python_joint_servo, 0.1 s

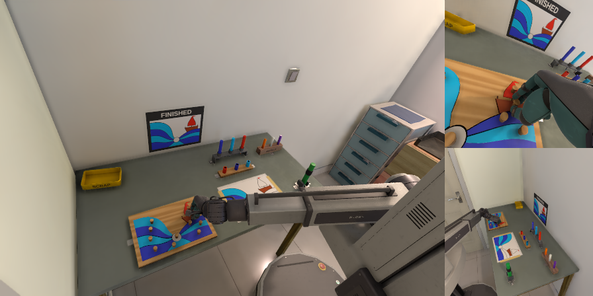R joints -80 78 161 -42 -63 101, 281 679 36, 5 26 -97, 100 -4 4, 11, tips 15 34 122, 23 60 122, 7 60 123, -8 30 74, -17 29 65. Torso joints 640. Base. Camera -262 767 851, 75 -23 -62, -18 -97 14
arm.servo_j([-1.392, 1.355, 0.161, -0.728, -1.108, 1.771])
arm.gripper.move(0.011)
arm.move_thumb(0.015, 0.034, 0.122)
arm.move_index(0.023, 0.060, 0.122)
arm.move_middle(0.007, 0.060, 0.123)
arm.move_ring(-0.008, 0.030, 0.074)
arm.move_little(-0.017, 0.029, 0.065)
torso.move(0.640)
base.move(0.000, 0.000, 0.000)

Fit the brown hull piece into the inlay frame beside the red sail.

arm.servo_j([-1.392, 1.363, 0.160, -0.725, -1.114, 1.765])
arm.gripper.move(0.025)
arm.move_thumb(0.015, 0.026, 0.122)
arm.move_index(0.023, 0.070, 0.123)
arm.move_middle(0.007, 0.069, 0.123)
arm.move_ring(-0.008, 0.030, 0.076)
arm.move_little(-0.017, 0.030, 0.067)
